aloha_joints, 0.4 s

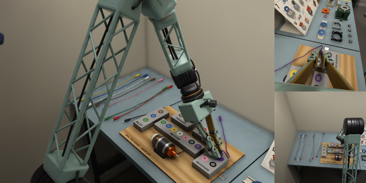R joints 85 27 128 -58 40 140, -106 -594 74, -54 -7 -84, -9 100 -2, 11. Torso joints 28. Camera -551 133 897, 67 -51 -55, -62 -78 -4
[1.490, 0.468, 2.234, -1.014, 0.692, 2.451, 0.06, 0.028]

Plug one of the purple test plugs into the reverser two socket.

[1.489, 0.468, 2.235, -1.017, 0.693, 2.454, 0.17, 0.028]
